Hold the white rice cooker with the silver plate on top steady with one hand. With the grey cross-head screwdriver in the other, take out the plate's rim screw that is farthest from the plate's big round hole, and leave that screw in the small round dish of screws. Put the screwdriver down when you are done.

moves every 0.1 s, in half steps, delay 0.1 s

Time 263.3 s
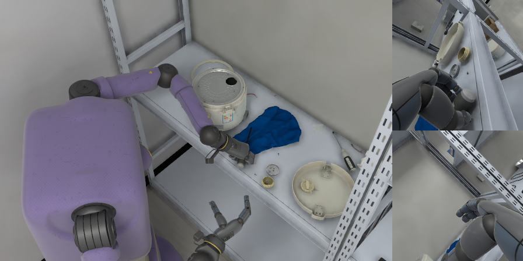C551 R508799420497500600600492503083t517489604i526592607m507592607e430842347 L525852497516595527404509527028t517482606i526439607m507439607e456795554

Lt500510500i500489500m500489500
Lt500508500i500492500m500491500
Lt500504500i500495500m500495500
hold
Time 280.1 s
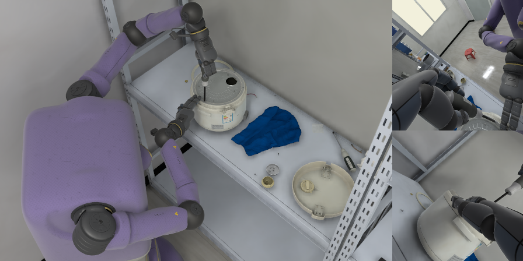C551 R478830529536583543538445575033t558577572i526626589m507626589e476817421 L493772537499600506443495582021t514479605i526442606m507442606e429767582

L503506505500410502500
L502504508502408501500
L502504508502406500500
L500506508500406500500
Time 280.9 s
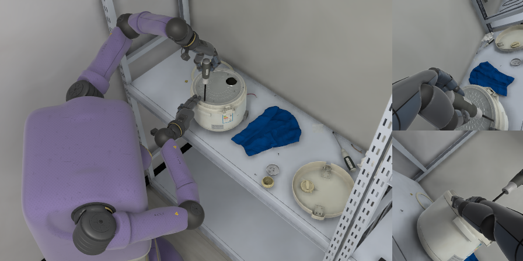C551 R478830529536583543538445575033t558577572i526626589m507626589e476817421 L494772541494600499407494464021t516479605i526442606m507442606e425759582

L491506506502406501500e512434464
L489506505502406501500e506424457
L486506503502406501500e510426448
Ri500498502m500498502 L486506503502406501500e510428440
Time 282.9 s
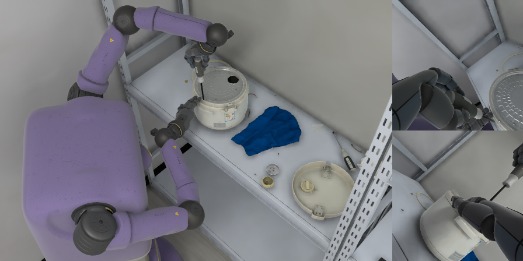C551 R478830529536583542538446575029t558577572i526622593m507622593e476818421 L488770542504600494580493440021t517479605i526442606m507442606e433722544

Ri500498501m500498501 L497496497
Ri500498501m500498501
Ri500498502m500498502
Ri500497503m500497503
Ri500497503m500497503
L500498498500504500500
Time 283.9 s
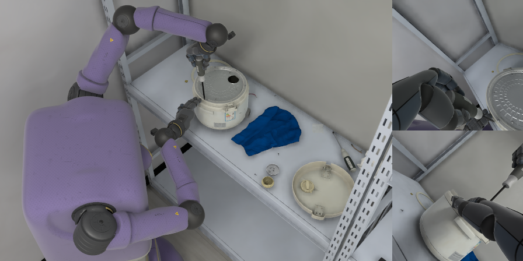C551 R478830529536583542538446575025t558577572i526618597m507618597e476818421 L490770543503600493567493426021t517479605i526442606m507442606e432722546

Ri500499501m500499501 L516494506500594500500e474500537
Ri500499501m500499501 L513496501498600500500e471512557
L510498498498604500500e466520564
Ri500499500m500499500 L509498496498604500500e468534572
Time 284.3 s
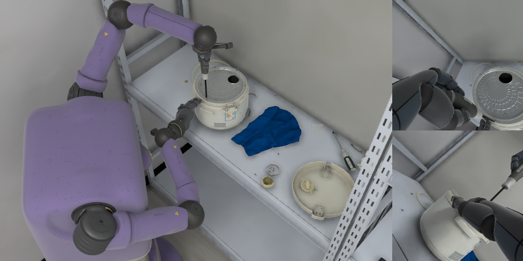C551 R478830529536583542538446575023t558577572i526617598m507617598e476817421 L493770544499600493513493401021t517479605i526442606m507442606e427723553

L508496492500604500500
L508498490500604500500e475550572
Ri500498501m500498501 L505498488498604500500e478556567
Ri500497502m500497502 L505498488498602500500e478554559
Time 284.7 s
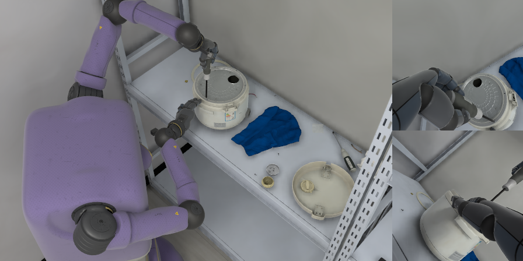C551 R478830529536583542538446575023t558577572i526616598m507616598e476817421 L495770544495600496440494420021t517479605i526442606m507442606e420731568

Ri500497502m500497502 L503496487498602500500e481548546
Ri500497502m500497502 L500496484500602500500e487546538
Ri500497502m500497502 L498498484500602500500e495546530
Ri500497502m500497502 L496496484498600500500e513556526
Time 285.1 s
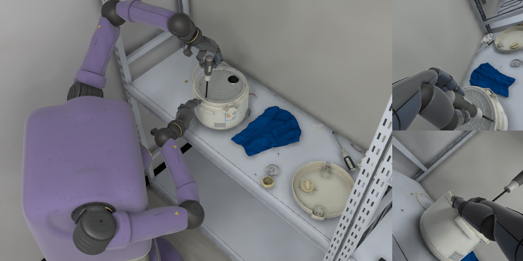C551 R478830529536583542538446575020t558577572i526614599m507614599e476817421 L496770542493600501402494484021t517479605i526442606m507442606e416741579

Ri500497502m500497502 L495496487498600500500e528564520
Ri500497502m500497502 L493498489500600500500e533550508
Ri500497502m500497502 L491498490500600500500e536530495
Ri500497502m500497502 L489496488500602500500e540518486
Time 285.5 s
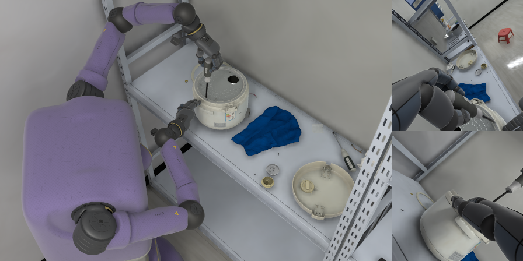C551 R478830529536583542538445575018t558577572i526611601m507611601e476817421 L496770540496600505416494554021t517479605i526442606m507442606e420753583

L487498491500604498500e548510478
Ri500497501m500497501 L488498493500598498500
Ri500498501m500498501 L491500496500576500500
Ri500498501m500498501 L493504496500548500500
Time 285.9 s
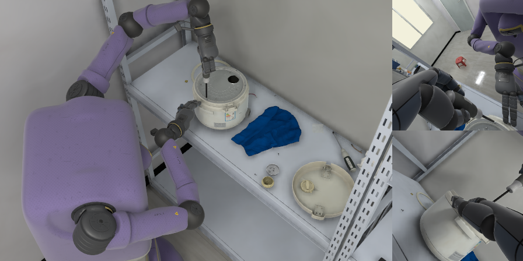C551 R478830529536583542538445575016t558577572i526609603m507609603e476817421 L494770538501600506475494597021t517479605i526442606m507442606e429755579

L495504497500524500500
hold
L497498497
L497498497
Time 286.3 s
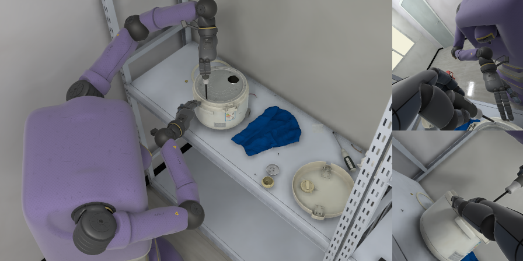C551 R478830529536583543538445575015t558577572i526608603m507608603e476817421 L493771538502600505498495600021t517479605i526442606m507442606e433757577

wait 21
Lt504464484
hold
hold
hold
hold
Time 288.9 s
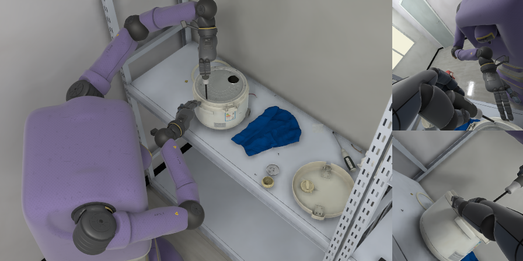C551 R478830529536583543538445575015t558577572i526608603m507608603e476817421 L493771538502600506497494600021t517479605i526442606m507442606e433757577

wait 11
R497496497e506490500
R495492495t501499500i500501499m500501499e510484500
R495492495t503498501i500514490m500514490
Rt504497501i500524479m500524479
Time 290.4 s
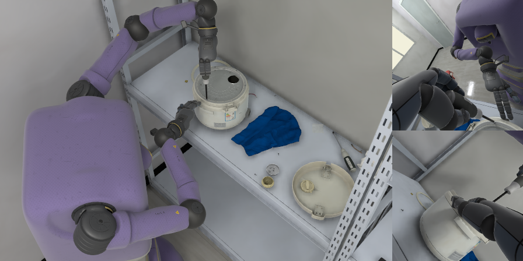C551 R477830528536583542538446575016t559577572i526609602m507609602e477816421 L493771538502600506497494600021t517479605i526442606m507442606e433757577

Ri500521480m500521480
Ri500512487m500512487
hold
hold
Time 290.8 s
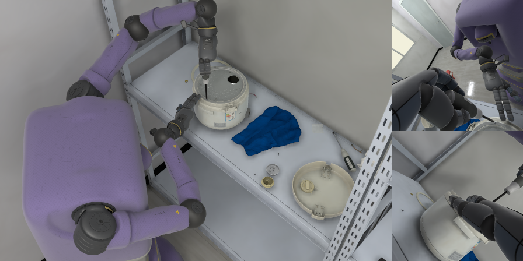C551 R477829528536583542538446575042t562575573i526632582m507632582e477815421 L493771538502600506497494600021t517479605i526442606m507442606e433757577

hold
hold
R500496500e504490501 L500496498
R505498503e507482504
R510498506e508478506 L500496498
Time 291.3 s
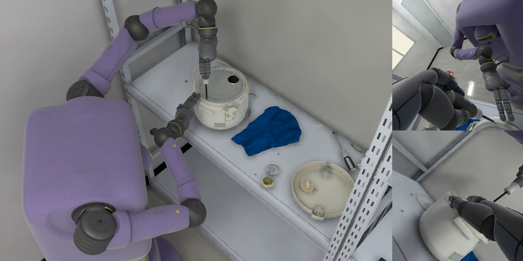C551 R478829529536583542538446575042t562574574i526632581m507632581e477815421 L493771538502600506497495600021t517479605i526442606m507442606e433757577

R512498507e506480507 L500496500
R510496508
R505496505
R502496501
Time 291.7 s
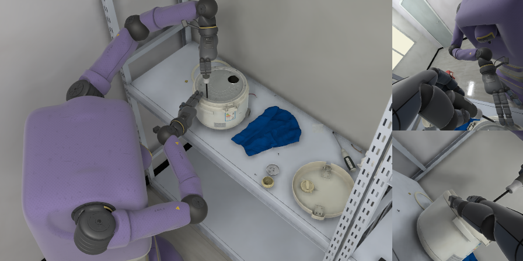C551 R480829531536583542538446575042t562574574i526632581m507632581e479811422 L494771539502600506497494600021t517479605i526442606m507442606e433756577

hold
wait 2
R498500499i500496505m500496505
R500504498
R500504498
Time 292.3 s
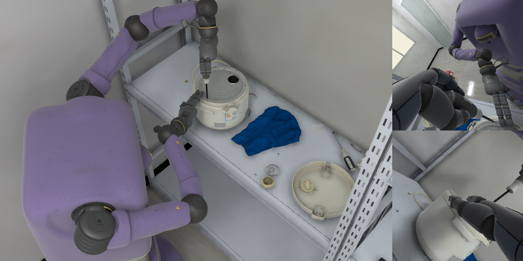C551 R480829531536583542538446575042t562574574i526632582m507632582e479811423 L494771539502600506497494600021t517479605i526442606m507442606e433756577

R499502496i500496504m500496504
R497500497i500496505m500496505
Ri500500501m500495505
Rm500495505
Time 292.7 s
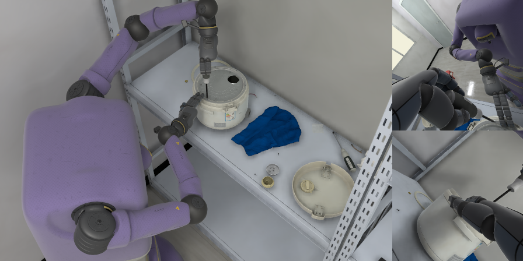C551 R480830531536583542538445575037t562574574i526627588m507627588e478811423 L494771539502600506497494600021t517479605i526442606m507442606e433756577

Rm500497503
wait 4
Ri500499501m500499501
Rt499501500
Rt498502500
Ri500499501m500499501
Rt498501499
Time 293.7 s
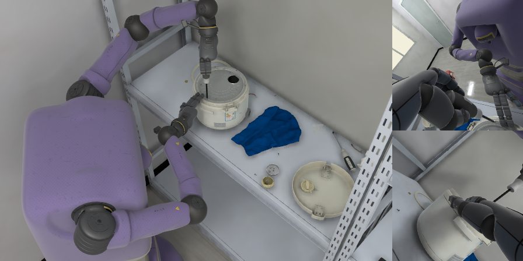C551 R480830531536583543538445575037t562575574i526628587m507628587e478812422 L494771539502600506497494600021t517479605i526442606m507442606e433756577

Rt500499500
Rt500499500
Rt499500500
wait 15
L497498497
L497500497
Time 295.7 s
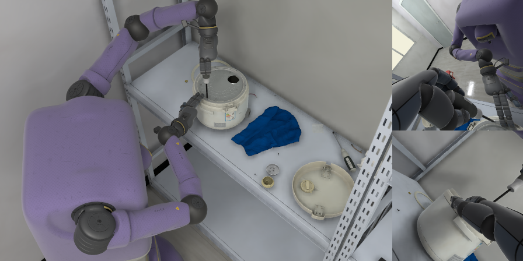C551 R480830531536583542538445575036t559576573i526628587m507628587e478812422 L494771539502600506497494600021t517479605i526442606m507442606e433756577

L497502497
L497504497
L497504497
L497504497
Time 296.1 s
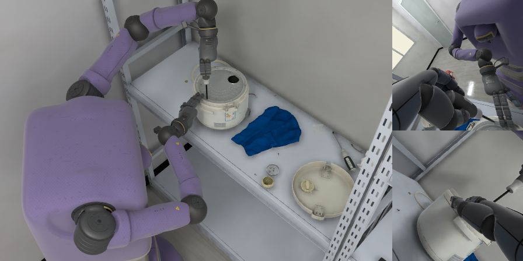C551 R480830531536583542538445575036t559576573i526628587m507628587e478812422 L494772539502600506497494600021t517479605i526442606m507442606e432757577

L500504498
L500504498500498500500
L500504498500488500500
L502504500502474500500
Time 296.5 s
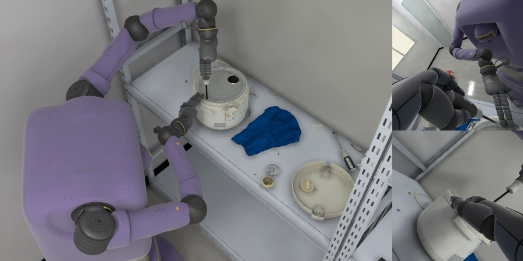C551 R480830531536583542538445575036t559576573i526628587m507628587e478812423 L494772538502600505494495600021t516479605i526442606m507442606e432757578

L504506501502450501500e471498517
L504506501500430502500
L505506505500418500500
L506506507502412500500
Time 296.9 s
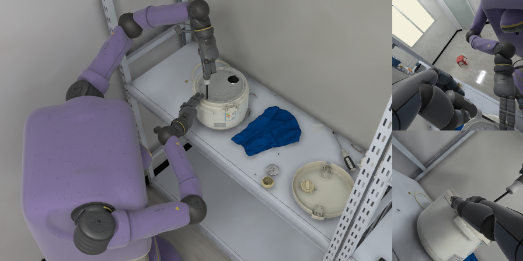C551 R480830531536583542538445575036t559576573i526628587m507628587e478811423 L495772539500600506457495590021t516479605i526442606m507442606e427757581

L505506505502410501500e462486514
L505506505500410502500
L502506508500412502500
L500506510502412501500e485478498
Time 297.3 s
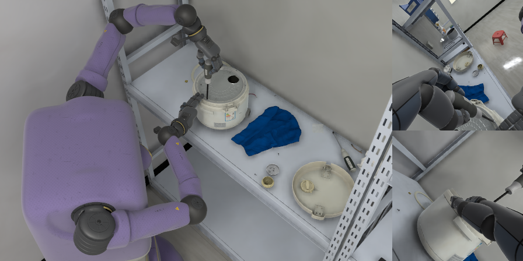C551 R480830531536583543538445575036t559576573i526628587m507628587e478812422 L496772540496600504411495546021t516479605i526442606m507442606e419754584

L498506509502410501500e493470489
L498506507502410501500e502470485
L496506507502410501500
L494506508502410501500
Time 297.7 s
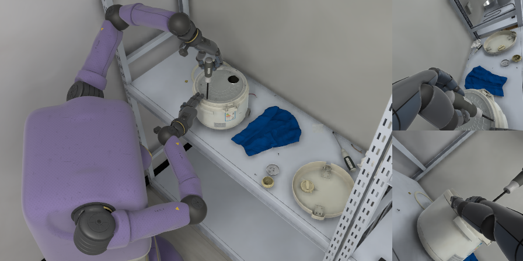C551 R480830531536583542538445575036t559576573i526628587m507628587e478812423 L496772542494600501402494484021t516479605i526442606m507442606e417748582

L494506508502410501500e523464468
L491506506500410502500e528464462
L491506504500410502500e533468459
L488506503502410501500e534464453
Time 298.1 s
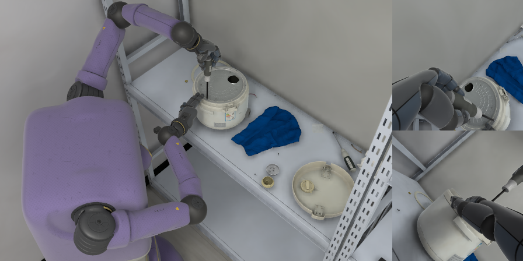C551 R480830531536583542538445575036t559576573i526628587m507628587e478812423 L495772544495600496432494427021t516479605i526442606m507442606e421741576

L488506501502410501500e530458445
L488506501502410501500e530456437
L487506499500410502500e531468443
L487506497500410502500e537486450
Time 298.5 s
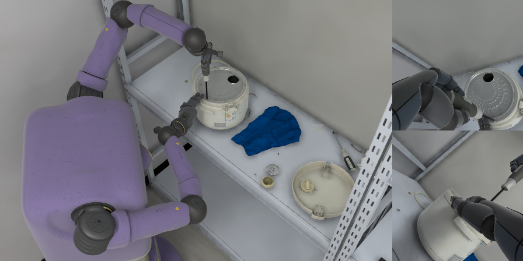C551 R480830531536583542538445575036t559576573i526628587m507628587e478812423 L493772545498600493498493400021t516479605i526442606m507442606e428730562

L489506497500412502500e538496455
Ri500498502 L490506494500412502500e533488449
L490506492502414501500e525480442
Rm500498502 L490506492502420500500e521482443
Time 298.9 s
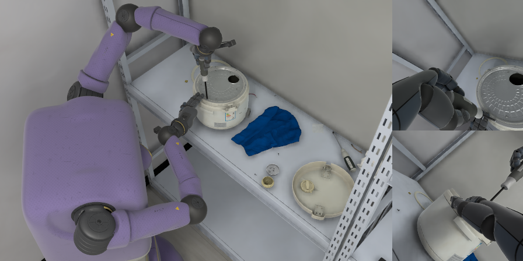C551 R480830531536583542538445575036t559576573i526627587m507627587e478812423 L492772544502600493552493415021t516479605i526442606m507442606e433728554

L494504493500440500500e517490459
Ri500498502 L497504495500460500500e514496472
Ri500498502m500498502 L495502497500480502500
Ri500498502m500498502 L497496497
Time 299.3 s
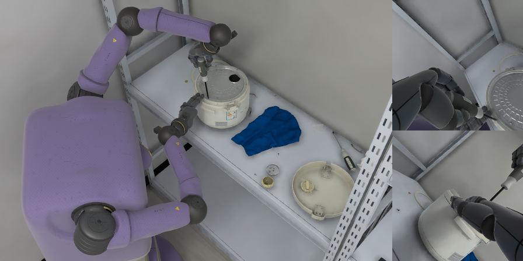C551 R480830531536583542538446575034t559576573i526626589m507626589e478812423 L491772543504600494581493441021t516479605i526442606m507442606e436725545

Ri500498502m500498502 L498490499500508500500e500496492
Ri500498502m500498502 L498484500500522500500e495494497
Ri500498503 L500484500500552500500e486496512
Rm500498503 L505488503498578500500e477494524
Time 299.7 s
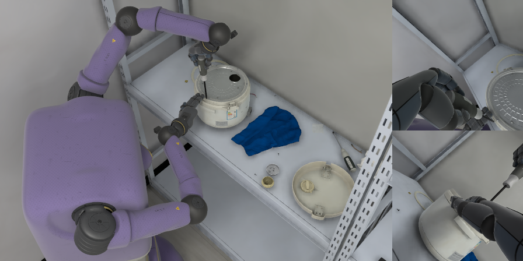C551 R480830531536583542538446575034t559576573i526625589m507625589e478812423 L491770544503600494573493432021t516479605i526442606m507442606e435724545

Ri500498502 L507492504498594500500e467492533
Rm500498502 L507494502500602500500e461496543
L508498498500606500500e466516562
L510498498498604500500e468528570
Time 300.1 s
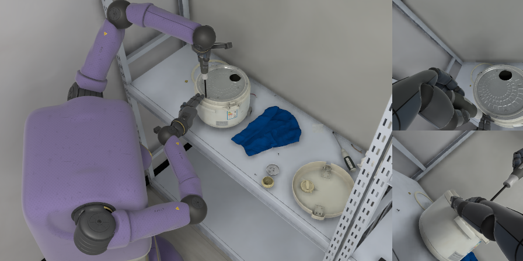C551 R480830531536583542538445575033t559576573i526625591m507625591e478812423 L493770545499600493511494401021t516479605i526442606m507442606e427722552

L509498496498604500500e468536572
Ri500499501 L508496492498604500500e473550573
L506496490500604500500e477558572
L506498490500606500500e476556562
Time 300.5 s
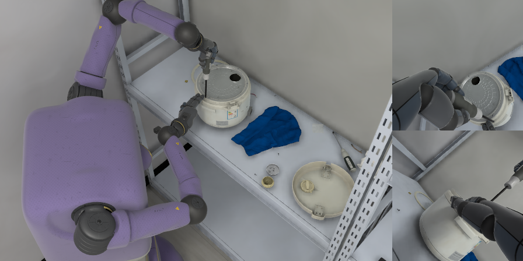C551 R480830531536583542538446575032t559576573i526624591m507624591e478812423 L495769544494600496438493422021t516479605i526442606m507442606e420730567

Rm500499501 L503498487498604500500e477548549
Ri500499501m500499501 L502498485498604500500e483548541
R500498498 L501496485500604500500
L499496486500600500500e513558528
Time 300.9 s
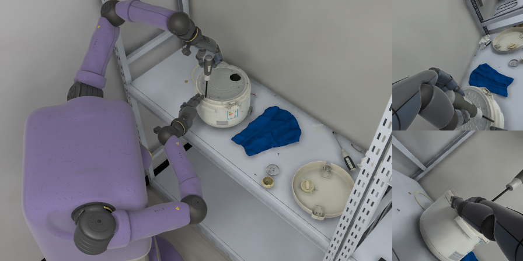C551 R480830531536583542538446575032t559576573i526624591m507624591e478812423 L496769542494600501401494487021t516479605i526442606m507442606e415741579

Ri500499501m500499501 L497496486500600500500e532572523
L495498489500600500500e538562511
L493498489498602500500e536536497
Ri500499501m500499501 L491496488498604500500e542520486
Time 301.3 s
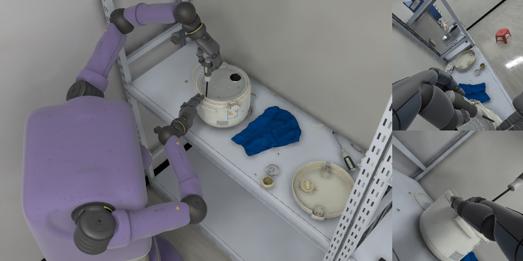C551 R480831531536583542538446575032t559576573i526624592m507624592e478812423 L496770540496600505418494557021t516479605i526442606m507442606e420753583

L489496488500604500500e550516477
Ri500499501m500499501 L487498491500602498500e555512472
Ri500499501m500499501 L490500494500582498500e543502473
Ri500499501m500499501 L493502496500556500500e529494476
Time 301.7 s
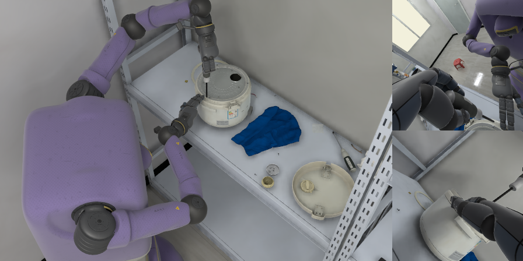C551 R481830531536583542538446575031t559576573i526623593m507623593e478811423 L494770539501600506479495598021t516479605i526442606m507442606e429757579

L495502497502530500500
Ri500499501m500499501 L495502497
hold
L497498497500500500500
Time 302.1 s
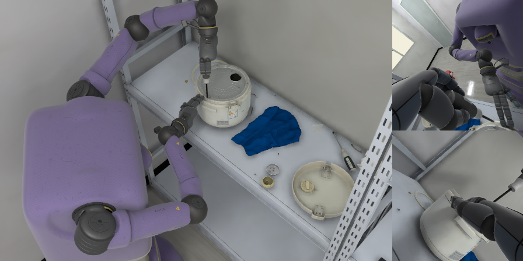C551 R480830531536583542538446575030t559576573i526622594m507622594e478812423 L493771539502600506497494600021t516479605i526442606m507442606e433756577

L499498496
Ri500499500m500499500
hold
Ri500499501m500499501
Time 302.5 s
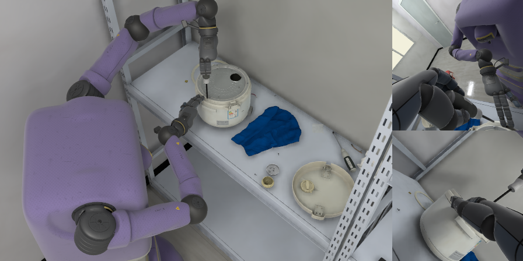C551 R481831531536583542538446575029t559576573i526621594m507621594e478812423 L494771539502600506498494600021t516479605i526442606m507442606e433757577

Ri500498502m500498502
Ri500497502m500497502
hold
hold
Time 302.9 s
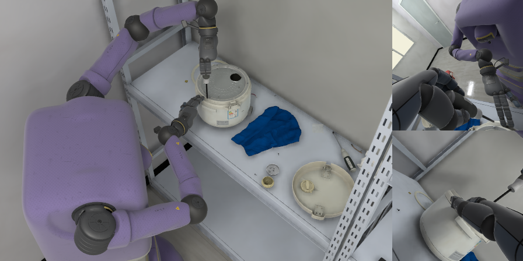C551 R480830531536583542538446575027t559576573i526619595m507619595e478812423 L494771539502600506498494600021t516479605i526442606m507442606e433757577

hold
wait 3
Ri500499502m500499502
hold
hold
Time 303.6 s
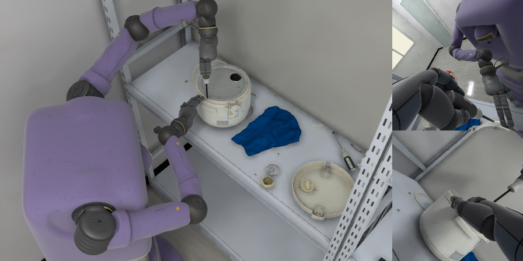C551 R480830531536583542538445575028t559576573i526619595m507619595e478812423 L494771539502600506498494600021t516479605i526442606m507442606e433757577

hold
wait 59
R497496497i500499500m500499500 L500496500500504500500
R497494497t501500500i500504496m500504496 L502494501500508500500
R497490497502500500500t503499501i500511489m500511489 L503492503500512500500
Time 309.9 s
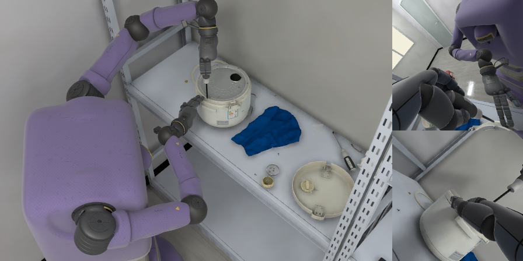C551 R480830531536583542538445575027t559576573i526619596m507619596e478812423 L494771539502600506499494600021t516479605i526442606m507442606e433757577

R495486497506498499500t503498501i500513486m500513486 L505492505500516500500
R499486502515498494500 L503492505500518500500
R504486509526498489500 L503494503500522500500
R510486514534496487500e483538488 L499498502502526500500
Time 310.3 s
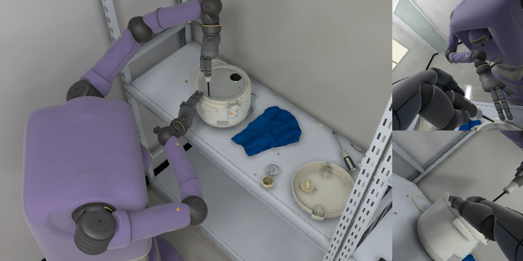C551 R480828532537580547536441572041t562575574i526631583m507631583e478813422 L495770540503600505510495599021t516479605i526442606m507442606e436756574

R515486517541494484500e475546490 L498500499502528500500
R517488518543496483500e470548495 L495498497500522500500
R515492521541496484500e470540505 L495498497500516500500
R513490519539496484500e476526512 L496498499500510500500
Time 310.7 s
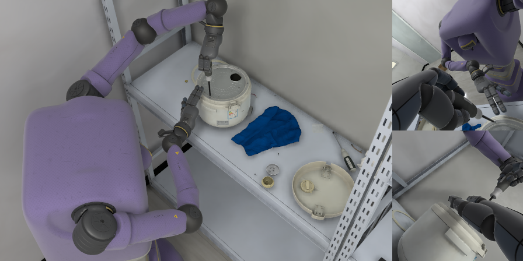C551 R484825537544556570526417550042t562574574i526632582m507632582e472824420 L495770541504600505529494596021t516479605i526442606m507442606e440756571

R513490517533496485500e482514517
R507492513524496490500e485508516
R503492505517498494500
R500494500510498498500
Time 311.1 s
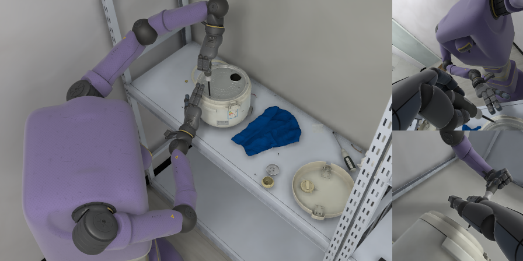C551 R487824541546537581517407533042t562574574i526632582m507632582e469826423 L495771541504600505532494595021t516479605i526442606m507442606e440756571

hold
R500496498
Lt505465485i500524488m500514495
hold
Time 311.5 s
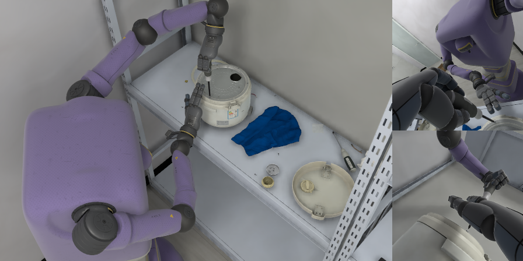C551 R487823541545533583516406529042t562574574i526632582m507632582e468827423 L495770541504600505532494595021t516479605i526442606m507442606e440756570

Rt504490507i500496505m500496505
Rt502465522i500486514m500485515
Rt481438531i500471521m500471521
Rt459430524i500467519m500468518
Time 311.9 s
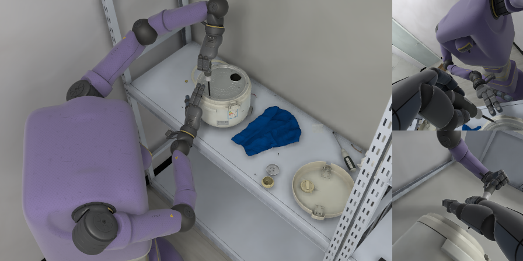C551 R487823541545533583516406529053t566556587i526624591m507624591e468827423 L495770541504600505532494595021t517479605i526442606m507442606e440756570

Rt455446511m500476511
Rt472468500i500485505m500485505
Rt487485497
Rt494493498
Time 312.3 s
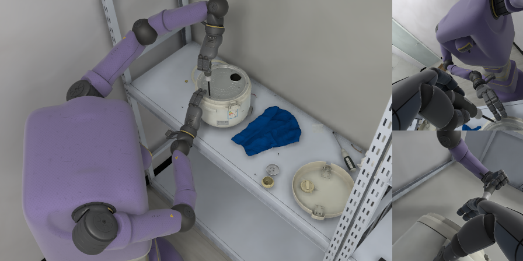C551 R487823541545533583516406529083t523493606i526594606m507594606e468827423 L495770541504600505532494595021t517479605i526442606m507442606e440756570

Rt495503500i500494500m500494500
R498498499t496509501i500488500m500488500
R500498502
R501496504t499504501i500499500m500501500
